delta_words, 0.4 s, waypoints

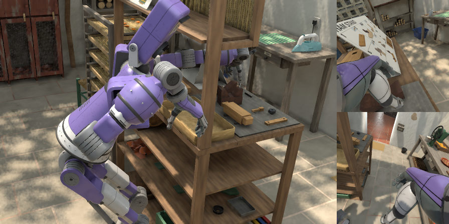R 79 605 1114, -19 97 17, 98 17 13, 80, tips 15 -1 124, 21 95 125, 4 94 125, -12 95 122. L 406 761 2023, 26 95 17, 53 0 -85, 64, tips 15 -7 124, 24 -86 126, 6 -87 125, -10 -40 66. Base. Camera 864, 2 44 90, 100 -5 0

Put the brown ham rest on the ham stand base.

R right 0 tipaway 0 open 1t500500500i500500500m500500500r500500500 L left 35 down 11 near 8 tipaway 0t500500500i500500500m500499500r500500499
